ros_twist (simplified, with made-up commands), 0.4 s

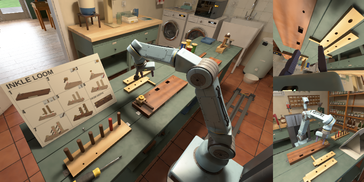R 585 28 131, -1 -34 -94, 76 60 -23, 52. Camera 140 576 601, 51 -57 -65, -72 -70 5

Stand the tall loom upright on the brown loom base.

twist: {linear: {x: 0.060, y: -0.066, z: -0.017}, angular: {x: -0.17, y: 0.40, z: 1.00}}
gripper: {position: 0.064}
